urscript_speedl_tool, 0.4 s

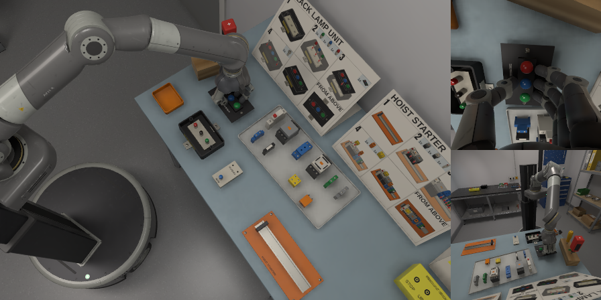R 26 1232 633, 0 100 -1, 82 1 57, 30, tips 0 -27 175, 30 26 178, 0 26 178, -30 26 178. Camera 1287, 0 94 33, 100 0 0

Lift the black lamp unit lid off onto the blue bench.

speedl(in_tool([0.001, 0.001, 0.047, 0.00, 0.00, 0.00]), a=5)
rq_move(230)
set_thumb([0.000, 0.000, 0.000])
set_index([0.000, 0.000, 0.000])
set_middle([0.000, 0.000, 0.000])
set_ring([0.000, 0.000, 0.000])
